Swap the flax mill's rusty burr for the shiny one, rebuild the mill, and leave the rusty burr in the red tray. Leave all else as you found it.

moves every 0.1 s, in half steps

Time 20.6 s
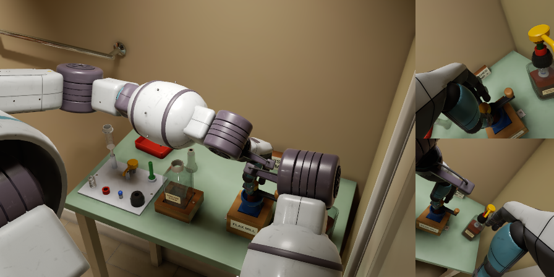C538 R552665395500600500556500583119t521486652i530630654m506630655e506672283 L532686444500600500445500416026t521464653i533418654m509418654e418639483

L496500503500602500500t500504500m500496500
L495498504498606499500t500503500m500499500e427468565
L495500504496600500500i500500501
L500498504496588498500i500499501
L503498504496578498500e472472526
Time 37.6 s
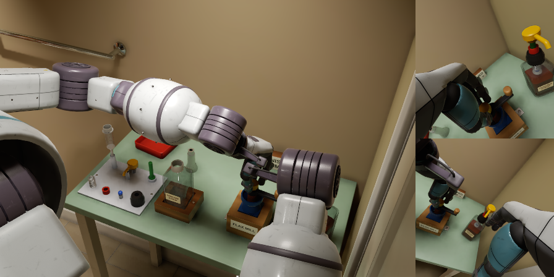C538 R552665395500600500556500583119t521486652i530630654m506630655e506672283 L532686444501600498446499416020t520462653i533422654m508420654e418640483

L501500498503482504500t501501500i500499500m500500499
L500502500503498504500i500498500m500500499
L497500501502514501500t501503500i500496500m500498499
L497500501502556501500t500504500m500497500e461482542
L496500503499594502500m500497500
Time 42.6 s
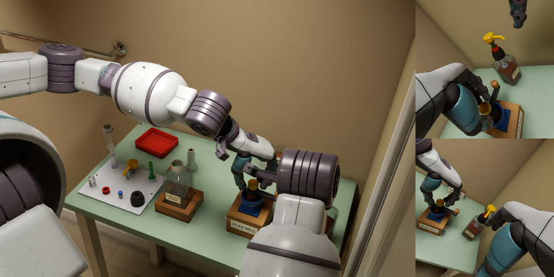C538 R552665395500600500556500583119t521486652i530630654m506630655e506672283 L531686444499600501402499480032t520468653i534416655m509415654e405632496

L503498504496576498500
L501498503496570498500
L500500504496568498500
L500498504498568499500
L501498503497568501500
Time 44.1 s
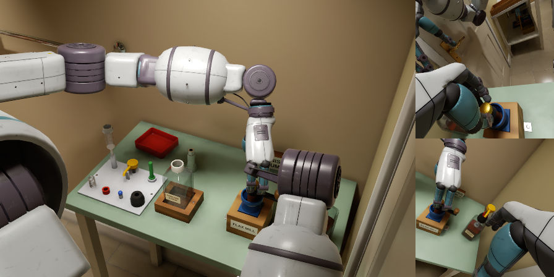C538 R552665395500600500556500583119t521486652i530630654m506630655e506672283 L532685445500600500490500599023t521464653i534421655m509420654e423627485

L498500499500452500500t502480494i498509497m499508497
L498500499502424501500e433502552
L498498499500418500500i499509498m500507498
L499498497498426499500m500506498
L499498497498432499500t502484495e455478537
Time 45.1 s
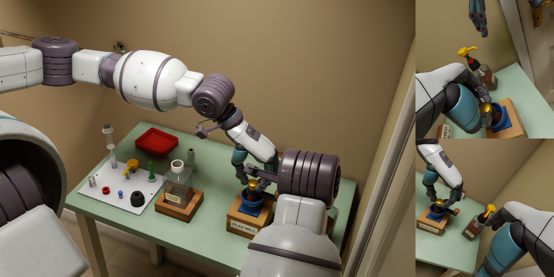C538 R552665395500600500556500583119t521486652i530630654m506630655e506672283 L531685445499600499403500523019t520461652i534423654m509421654e402631499

L500500496503426499500t503490498i499505499
L502500496502422501500
L503500495502414501500
L503500495504404502500t503492498e558524452
L503500495504400502500t502495498i499503499m500502499
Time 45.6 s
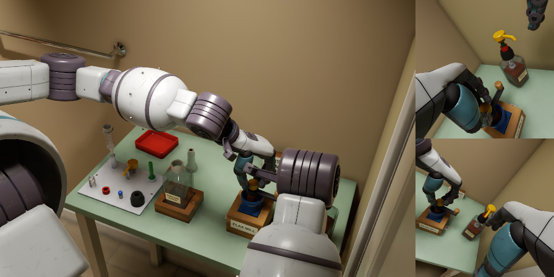C538 R552665395500600500556500583119t521486652i530630654m506630655e506672283 L532685445500600498414499448019t521462653i534423654m509421654e408638491

L503500495504408502500t500499500i500501500m500501500e574508440
L503500495504428502500t501500500i500499500m500499500e567476457
L502498496504460502500t501501500e546462480
L501500498503484504500i500499500m500500499
Lt500501500i500498500m500500499e511488497
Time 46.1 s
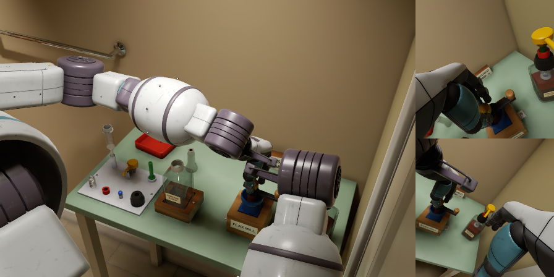C538 R552665395500600500556500583119t521486652i530630654m506630655e506672283 L532685444501600499453500412022t521463653i534422654m509419654e421635483

Lt500504500i500496500m500497500
Lt500505500i500494500m500495500
Lt500505500m500494500
Lm500498500
Lm500501501
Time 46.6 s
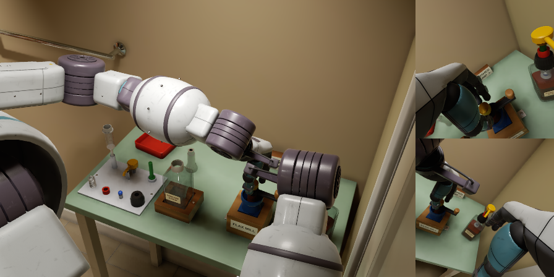C538 R552665395500600500556500583119t521486652i530630654m506630655e506672283 L532685444500600500453500412034t521469653i534415655m509414654e422634483

L499500502
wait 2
L498500499500504500500
L498500499500512500500t501500501
L499500502500542500500
L498500504500572500500e446478552
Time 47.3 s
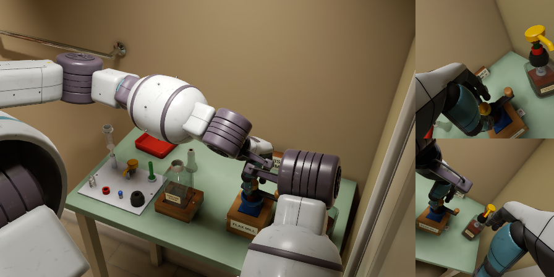C538 R552665395500600500556500583119t521486652i530630654m506630655e506672283 L532685444499600500441500419034t521469653i534415655m509415655e419634486

L495500504498584499500
L496500503496588498500e437474552
L499500502496588498500
L499498502496586498500t500497500i500502500m500502500
L499500502496576498500t500494500i500505500m500505500e468476528
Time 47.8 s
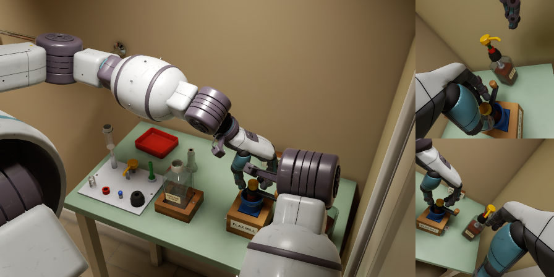C538 R552665395500600500556500583119t521486652i530630654m506630655e506672283 L531686444499600501401499487032t521468654i534416655m509415655e405627498

L501498503496562498500t500494500m500505500
L501498503496538498500t500494500i500505500m500505500
L502500501498516499500t500495500i500505500m500506500
L500500500498500499500t500499500i500505500m500502500
L500500500498488499500t500490497i499503499m500504498
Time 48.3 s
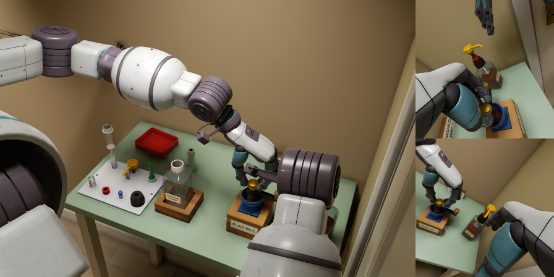C538 R552665395500600500556500583119t521486652i530630654m506630655e506672283 L531685445500600500401500517021t522463654i534423655m509421655e402624500

L499502497499460502500t501480494i498506498m500508496e499558481
L499500497501428503500t502478493i498507497m499510496e509578466
L501500498502410501500t502481493m499509496
L502500496503400499500t503479493i499510497m499511496
L504498497503396499500t502478492m500511495e568528444
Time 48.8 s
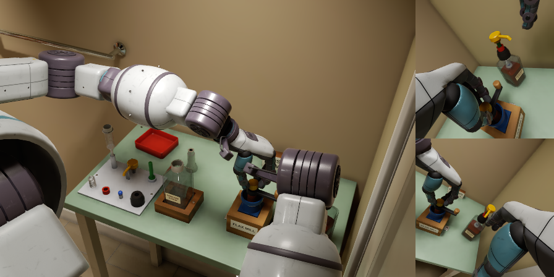C538 R552665395500600500556500583119t521486652i530630654m506630655e506672283 L531685444500600499411500454018t522460653i534422654m508421654e407638492

L504498497504406502500t502477492i498511496m500512495
L504498497504426502500t502477492e566496452
L502496496504458502500e543474476
L501492498504484502500e523470495
Le512482500
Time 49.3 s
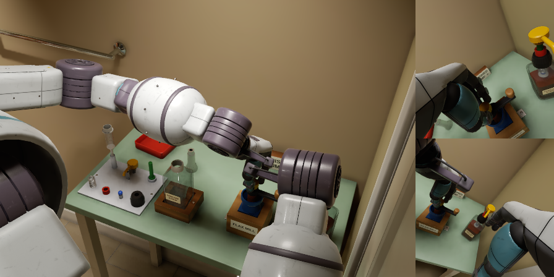C538 R552665395500600500556500583119t521486652i530630654m506630655e506672283 L532685444500600500449500414018t522460653i534422654m509421654e420637483

L500498500
L500498500500500500500
hold
L500496500
L500480500e507468508
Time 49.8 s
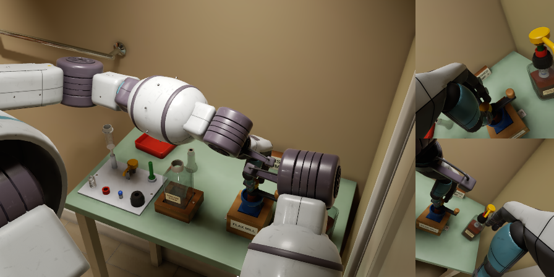C538 R552665395500600500556500583119t521486652i530630654m506630655e506672283 L532684444500600500449500414018t522460653i534422654m509421654e420636483

L495464504e505444519
L481456522e486450529
L462464540e463474539
L444480556e442492548
L435502564e429502550
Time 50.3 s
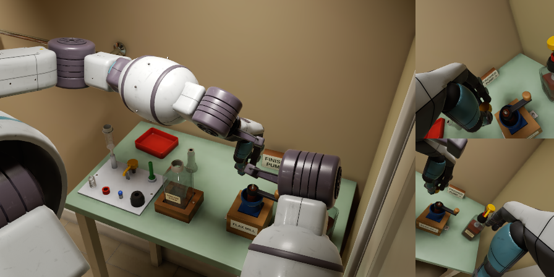C538 R552665395500600500556500583119t521486652i530630654m506630655e506672283 L525676452500600500449500414017t522460653i534422654m509422654e413627492

L437530564e427514544
L449554552e435524530
L466578532e455536512
L484588516e473540499
L494598506e484562484
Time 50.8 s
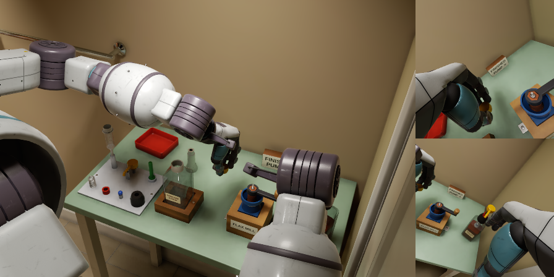C538 R552665395500600500556500583119t521486652i530630654m506630655e506672283 L513692464500600500449500414017t522460653i534422654m509422654e399634499

L498600499e488566480
L499596497e493554480
L500588500e495542481
L500572500e495532484
L499554497e498524487
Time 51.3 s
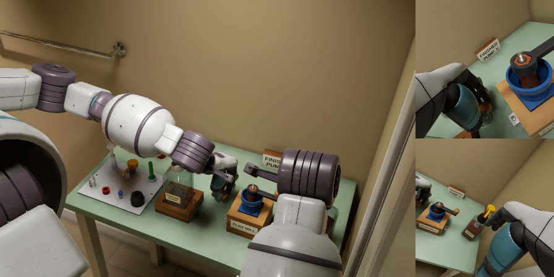C538 R552665395500600500556500583119t521486652i530630654m506630655e506672283 L513716464500600500449500414017t522460653i534422654m509422654e397648494

L498538499
L500524500
L502510501
hold
L498500499
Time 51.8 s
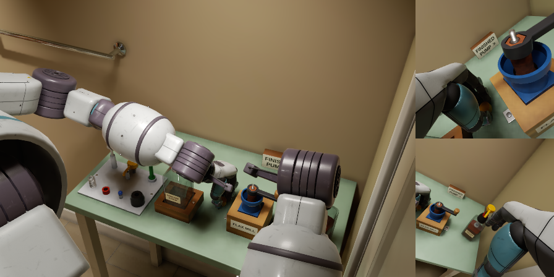C538 R552665395500600500556500583119t521486652i530630654m506630655e506672283 L513722464500600500449500414017t522460653i534422654m509422654e396651492

hold
Lt501477492
Lt501478493m500511496
Lt500489497i499505499m500505498
Lt501500500i500499500m500501500
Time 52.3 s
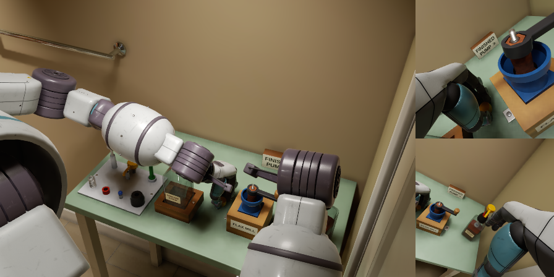C538 R552665395500600500556500583119t521486652i530630654m506630655e506672283 L513722464500600500449500414018t522460653i534422654m509422654e396651492

Lm500499500
Lt500501500i500499500
Li500499500m500499500
Lt500501500i500499500m500498500
Lt500505500i500494500m500494500
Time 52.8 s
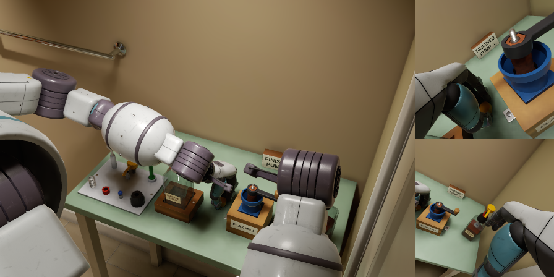C538 R552665395500600500556500583119t521486652i530630654m506630655e506672283 L513722464500600500449500414022t522463653i534420654m509420654e396651492

Lt499508500i500493500m500493500
Lt499506500i500495500m500496500
Lt500501500i500501500m500501500
L500490500t500502500i500499500m500499500
L500472500t500505500i500495500m500495500
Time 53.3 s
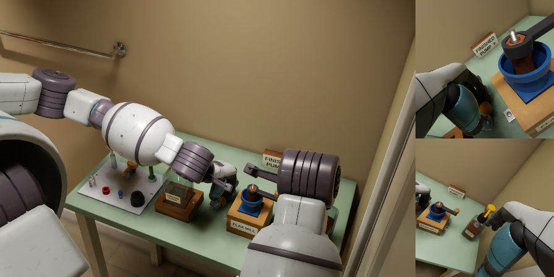C538 R552665395500600500556500583119t521486652i530630654m506630655e506672283 L513721464500600500449500414033t521469653i534415654m509415654e396650493

L502448501500502500500i500495500m500495500e502474513
L502428501500504500500t500504500e503462520
L500412500500506500500e502454522
L499406502500506500500e502454522
L502402501500506500500e503450520
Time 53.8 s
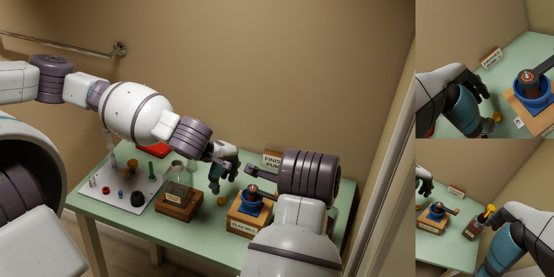C538 R552665395500600500556500583119t521486652i530630654m506630655e506672283 L513701464501600500446501416044t521474653i534410654m509410654e396640498

L501406498499508502500e506452517
L513406489499508502500e517454511
L526416478499508502500e532458500
L544434458500508500500e550466484
L557460442500508500500e565478470
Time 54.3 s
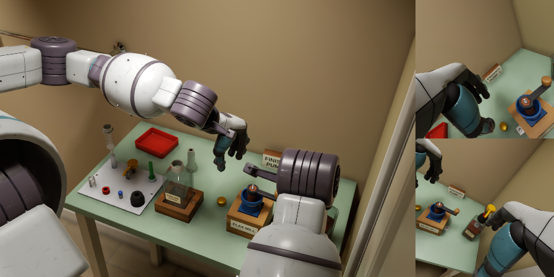C538 R552665395500600500556500583119t521486652i530630654m506630655e506672283 L518678459501600500440500420044t521474653i534410654m509410654e403629499

L564484435500508500500e571492459
L563498436500508500500e568498455
L549506452
L526520473500504500500
L510522490
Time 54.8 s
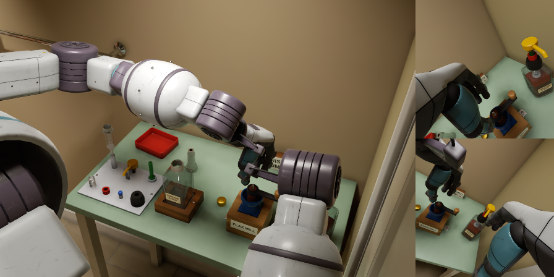C538 R552665395500600500556500583119t521486652i530630654m506630655e506672283 L532678444499600500436499424044t521474653i534410654m509410654e417629489

hold
hold
hold
hold
hold
